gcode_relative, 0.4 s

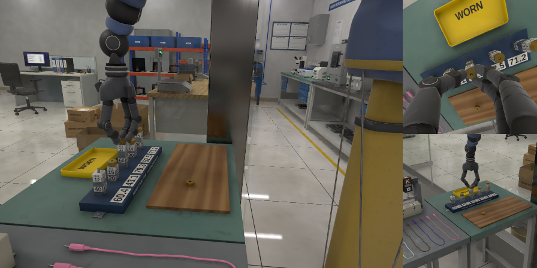R -105 -986 131, 1 0 -100, -79 62 -1, 11, tips 0 -17 176, 15 17 178, -15 15 177. Base. Camera 629 -837 373, -94 12 -31, 12 99 3

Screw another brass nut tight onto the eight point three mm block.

G91 G1 X-1.9 Y-1.1 Z-0.2 A0.3 B-0.3 C-44.8 S0.0
